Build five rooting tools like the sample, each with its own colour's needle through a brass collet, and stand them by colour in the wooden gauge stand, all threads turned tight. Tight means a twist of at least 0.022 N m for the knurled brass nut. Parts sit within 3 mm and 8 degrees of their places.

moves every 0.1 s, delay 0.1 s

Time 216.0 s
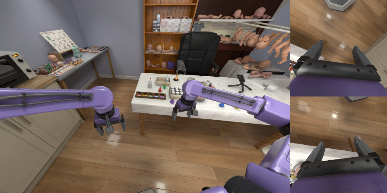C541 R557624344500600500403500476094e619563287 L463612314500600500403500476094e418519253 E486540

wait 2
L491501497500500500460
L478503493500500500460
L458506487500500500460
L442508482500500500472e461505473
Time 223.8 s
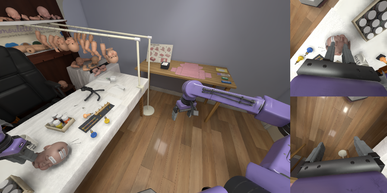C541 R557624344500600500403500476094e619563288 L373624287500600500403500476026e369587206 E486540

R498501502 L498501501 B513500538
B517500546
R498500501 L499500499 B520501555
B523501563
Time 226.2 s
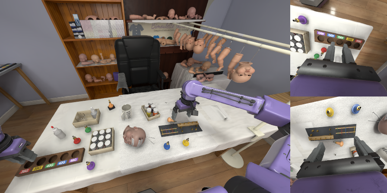C541 R557624344500600500403500476094e619563287 L373625287500600500403500476026e369588205 E486540

hold
hold
hold
hold
B500500500 E504505
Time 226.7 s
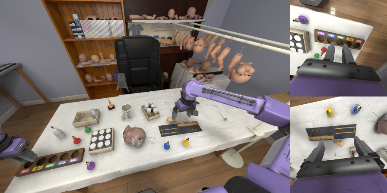C541 R557624344500600500403500476094e619563287 L373625287500600500403500476026e369588205 E486540

E520525
E540550
E554568
E551565
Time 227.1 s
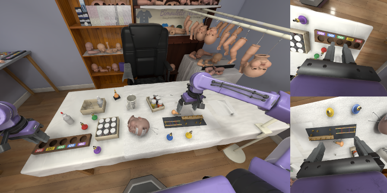C548 R568622339500600500401500485094e624561277 L380622300500600500401500485026e367585219 E491547

E534544
hold
hold
hold
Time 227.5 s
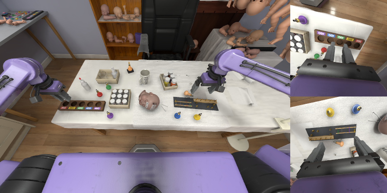C558 R584618330500600500400500500094e630557260 L391618320500600500400500500026e367581241 E500558

hold
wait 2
R496502497500493500460 L508502499500507500500
R491505493500484500460 L518505497500516500500e499493500
R482510486500469500460 L535510495500531500500e498484502
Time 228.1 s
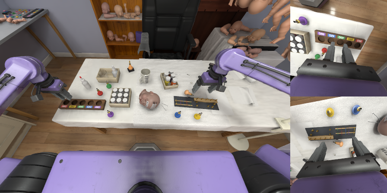C559 R583619329500600500400500493054e630557260 L394619320500600500400500508026e367580242 E500558

R475515480500456500472 L549514493500544500500e499477508
R468519475500445500500 L562517491500556500500
R465520473500439500500 L569519490500562499500
R463521471500436500500 L572520489500564499500
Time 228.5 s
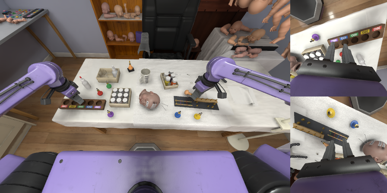C559 R572625321500600500423500436026e630559261 L414625317499600500424499565026e368570247 E500558

R464522471500437500500 L571522489500564499500
R468525475500444501500e495506514 L563525490500557499500e519464546
R474527480499454501500e495508515 L552527492500547499500e519479543
R482526486499469501500 L535526495500532498500
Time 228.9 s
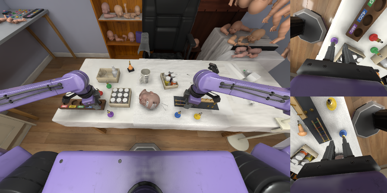C559 R560634312500600500483500401026e628561266 L436634313499600500484500599026e374555263 E500558

R489521492500482500500 L520521497500518498500
R495512496 L508513499501508499500
hold
hold
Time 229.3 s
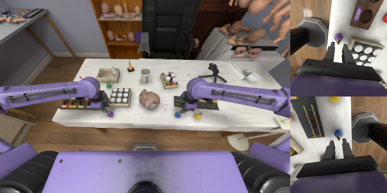C559 R558639310500600500499500400026e627562268 L442639312500600500501500600026e377555268 E500558

hold
L500500500
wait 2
R500508500 L500507499
R500516500 L500515499
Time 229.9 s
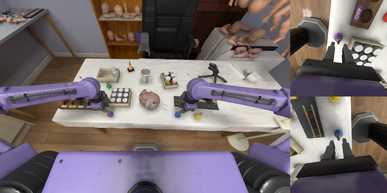C559 R558639310500600500499500400026e627562269 L442639312500600500501500600026e376555268 E500558

R500524500 L500523499
R500524500 L500525500
R500517500 L500518500
R500508499500500500474 L500509500500500500474
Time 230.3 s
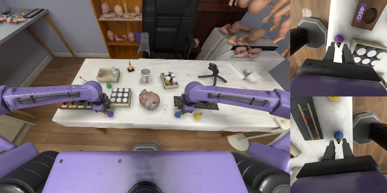C559 R558647310500600500499500400026e626564271 L442647312500600500501500600026e378556272 E500558

hold
hold
hold
hold
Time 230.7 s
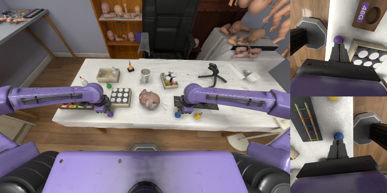C559 R558648310500600500499500400007e626564271 L442648312500600500501500600007e378556272 E500558

hold
R499498500 L501498500
R497491500 L503493500
R491481500 L509487499
R477469499e489485513 L525483497
R461463497e480477524 L542483495e524480528
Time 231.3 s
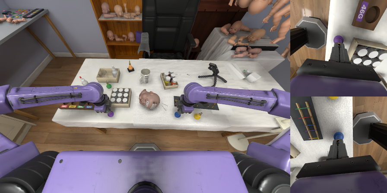C559 R556644310500600500499500400007e625561273 L444645312500600500501500600007e379554273 E500558

R446470496e466474538 L558487493e539478541
R437486496e454477546 L564493492e548481546
R437510496e447489550 L556497493
R444529496e450502545 L541499495
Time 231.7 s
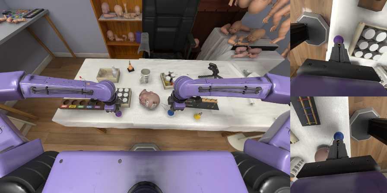C559 R537635309501600500499500400007e610553288 L463641309499600500501500600007e395546288 E500558

R460535496e462513533 L523500497
R477531497
R490521499
R497513500
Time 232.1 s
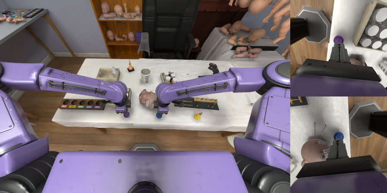C559 R524646308501600500499500400007e599557297 L472641308500600500501500600007e400546291 E500558

hold
hold
hold
R501501500500500500519
hold
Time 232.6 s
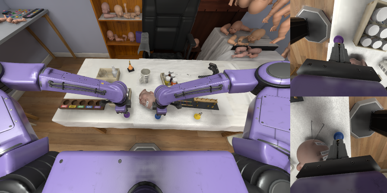C559 R523648308500600500499500400007e599558298 L471641308500600500501500600007e400546292 E500558

hold
hold
hold
R500501500500500500500
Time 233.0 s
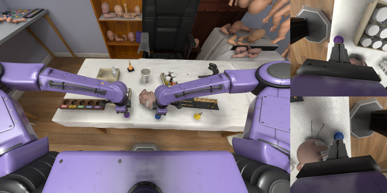C559 R523648308500600500499500400026e599558298 L471641308500600500501500600007e400546292 E500558

hold
hold
R500498499
R501490500
R503481502500502500488 L501499500
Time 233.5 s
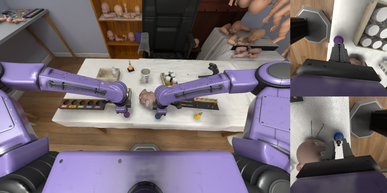C559 R523647308500600500499500400026e599557298 L471641308500600500501500600007e400546291 E500558

R513475508500512498500 L509499500
R526475516499524495500e513482486 L519499500
R543487526497539492500e515486485 L538500500
R557500535496551490500e516493486 L554501500
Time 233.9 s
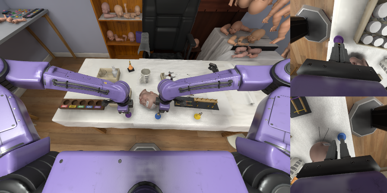C559 R532639313505600498474500404014e604552293 L478641309500600500501500600007e406545295 E500558

R564511539494558489500e512498490 L561507500
R566514540492561489500e508501494 L556512500
R565514539490562491500e506505497 L539516500
R561514537489561493500e505509499 L521516500
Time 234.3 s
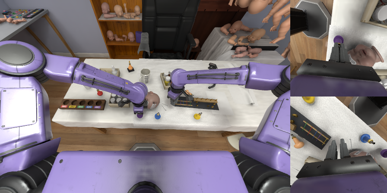C559 R551643325511598485421499439014e606551290 L495644308499600500501500600007e421545302 E500558

R555518534489555495500e503515503 L508513500
R547521530490547497500 L502508500
R532523521494532499500 L500504500
R518521512497518500500
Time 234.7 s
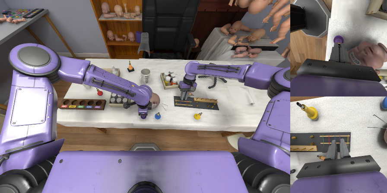C559 R571649337500594467400500501014e608556291 L499648308500600500501500600007e428549305 E500558

R506514504499507500500
hold
hold
R500500500
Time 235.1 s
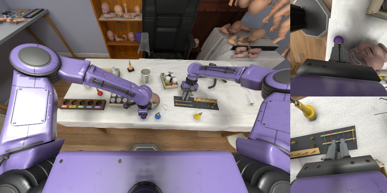C559 R574654339496594466401500512014e607559293 L499648308500600500501500600007e428549305 E500558

hold
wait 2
R500505500 L500500500500500500519
R500511500 L500499500
R500517500 L500492500
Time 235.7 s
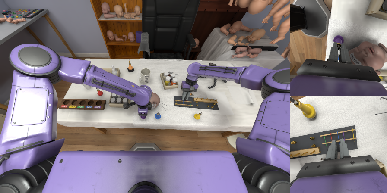C559 R574656339496594466401500511014e607560293 L499648308500600500501500600026e428549305 E500558

R500517500 L498484501
R500512500 L490473505
R500506500501500500486 L479467511
L464469520e458491483
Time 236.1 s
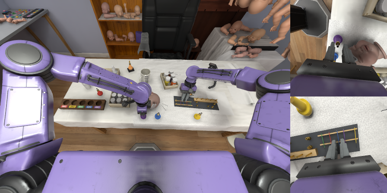C559 R574661339496594466401500511002e605562294 L496640310500600500501500600026e423544302 E500558

L450477527e449499480
L438488534e445508478
R500501500 L513505493500500500500e514499505
hold
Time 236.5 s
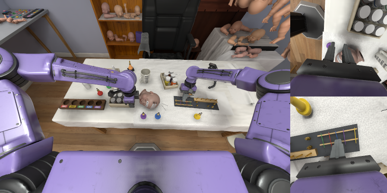C559 R574660339496594466401500511000e607562294 L482635318501600500500500600026e409544296 E500558

hold
hold
hold
R496500500
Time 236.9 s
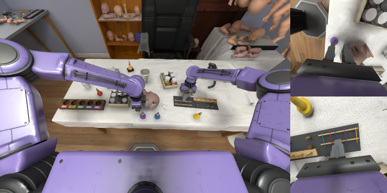C559 R574660339496594466401500511000e606562294 L491636313500600501501499600026e417543300 E500558

hold
hold
hold
hold
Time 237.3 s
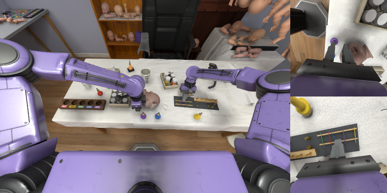C559 R573660339496594466401500511000e605562294 L491636313500600500501500600026e417543300 E500558

hold
hold
hold
hold
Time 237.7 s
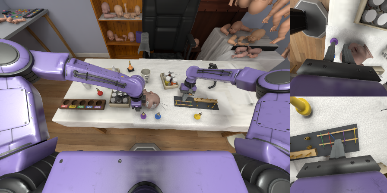C559 R574660339496594466401500511000e606562294 L491636313500600500501500600026e417543300 E500558

hold
hold
hold
hold
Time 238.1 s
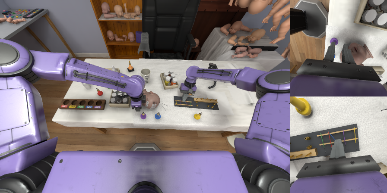C559 R574660339496594466401500511000e606562294 L491636313500600500501500600026e417543300 E500558

hold
hold
R501499500
R502499500500500499500
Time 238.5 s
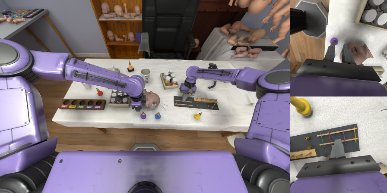C559 R574660339496594466401500511000e606562294 L491636313500600500501500600026e417543300 E500558

R503499499
R503499499
R503499499
R503499500
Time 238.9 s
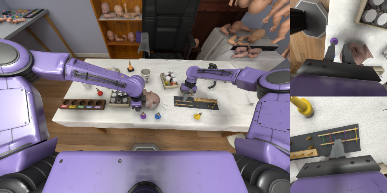C559 R575660339497594466401501511000e606562294 L491636313500600500501500600026e417543300 E500558

R502498500
R501497500
R497494500
R494491500499500500514
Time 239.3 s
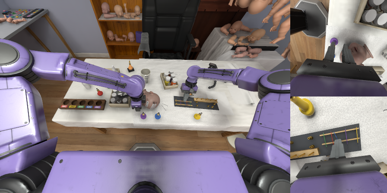C559 R575659339497594466401501511000e606561293 L491636313500600500501500600026e417543300 E500558

R494487500
R497486500
R499490500
R500495500
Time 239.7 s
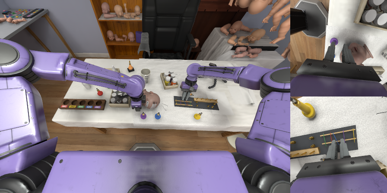C559 R574655339497594466401501511014e606559293 L491636313500600500501500600026e417543300 E500558

hold
hold
hold
R503502499500487500500
R505506499500476500500e498506503
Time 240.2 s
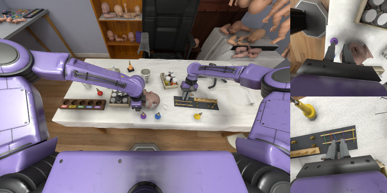C559 R574655339498594465400501508014e606559293 L491636313500600500501500600026e417543300 E500558

R504510500500478500500 L500500500499500500500
R502513500500488500500
R501513500
R500511500
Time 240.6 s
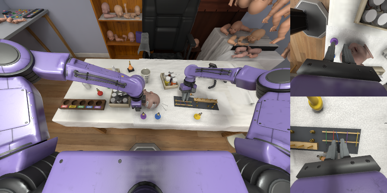C559 R575659338505594465401501488014e605562295 L491637313500600500501500600026e417543300 E500558

R500507500
hold
hold
R500500500500500500486
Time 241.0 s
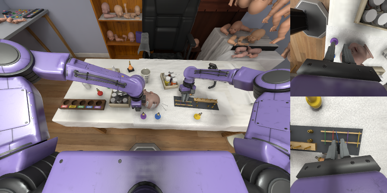C559 R575661339505594466401501488014e604563295 L491637313500600499501501600026e417543300 E500558

hold
hold
hold
L498500501
L484496508
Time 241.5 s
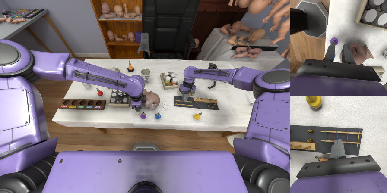C559 R575661339505594466401501488000e604563295 L491637313500600500501500600026e417543300 E500558

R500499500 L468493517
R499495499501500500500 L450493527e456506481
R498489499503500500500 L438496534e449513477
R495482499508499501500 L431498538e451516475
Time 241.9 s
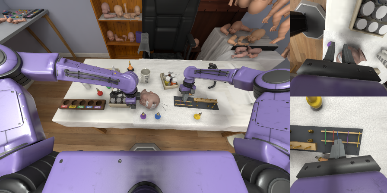C559 R575660339505594466401501488000e604562295 L482635318500600499501501600026e409544296 E500558

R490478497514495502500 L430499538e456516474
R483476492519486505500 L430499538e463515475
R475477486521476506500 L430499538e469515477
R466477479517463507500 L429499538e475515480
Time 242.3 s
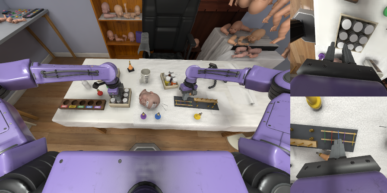C559 R571652337504599484403500478001e613555286 L455634333501600499501501600026e390551285 E500558

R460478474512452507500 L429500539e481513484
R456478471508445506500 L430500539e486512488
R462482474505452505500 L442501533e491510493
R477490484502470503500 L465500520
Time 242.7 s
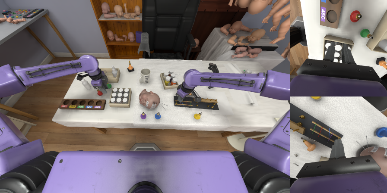C559 R557644328500600501431500428000e618554280 L430634347501600499501501600026e384556281 E500558

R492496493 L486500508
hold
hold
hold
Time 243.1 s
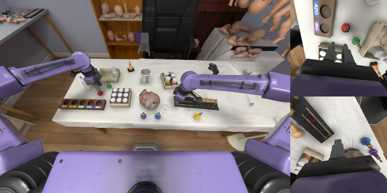C559 R553642325498600502445500416000e618554280 L424634350501600499501501600026e383556280 E500558

hold
R506502500500508500514 L495499503
R514505500500519499500 L488499507
R528510501499535499500 L477504513
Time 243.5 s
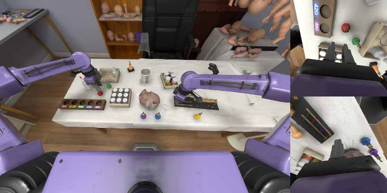C559 R554643325498600502441500419014e619554279 L423634351500600500501500600026e384556280 E500558

R537515501499548499500e513505484 L470510517
R541521501498554499500e514510484 L473515515
R538525500498550499500 L483515510
R528526500499536499500 L493510504501500501500
